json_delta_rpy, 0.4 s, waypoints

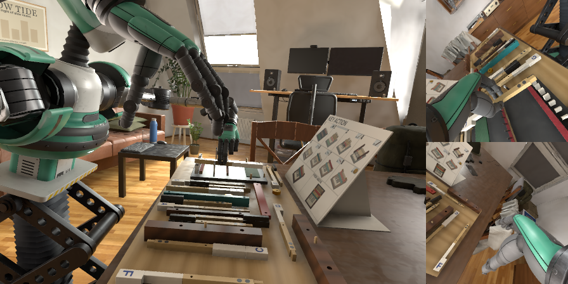R 418 -384 304, 1 0 -100, 100 -1 1, 96, tips 15 -12 123, 21 106 124, 4 106 125, -13 107 122, -28 104 102. L 485 265 83, 0 -5 -100, 1 100 -5, 8, tips 15 -34 124, 24 -58 125, 6 -57 125, -10 -42 56, -22 -41 51. Base. Camera 486 -734 352, -4 98 -20, 100 5 5

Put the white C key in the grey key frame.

{"right": {"position": {"x": 0.1, "y": 0.0, "z": 0.1}, "thumb": {"thumb_x": -0.1, "thumb_y": 0.0, "thumb_z": 0.0}}, "left": {"position": {"x": 0.1, "y": 0.4, "z": -10.7}, "rotation": {"roll": -0.2, "pitch": -0.2, "yaw": -0.3}, "grip": 0.00, "thumb": {"thumb_x": 0.9, "thumb_y": -8.9, "thumb_z": -2.6}, "index": {"index_x": -0.9, "index_y": 4.7, "index_z": -1.5}, "middle": {"middle_x": -0.3, "middle_y": 4.8, "middle_z": -2.0}, "ring": {"ring_x": -0.1, "ring_y": -0.2, "ring_z": -0.3}, "little": {"little_x": 0.4, "little_y": 0.0, "little_z": 0.0}}}
